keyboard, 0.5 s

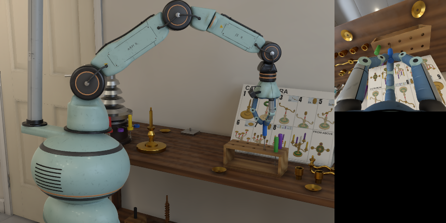R 355 430 1617, 0 100 0, -23 0 97, 9, tips 0 -12 146, 12 7 146, -10 6 146. Base. Camera 626, 0 24 97, 100 0 0

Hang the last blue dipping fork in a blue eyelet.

> a62 r51 w72 q6 x9
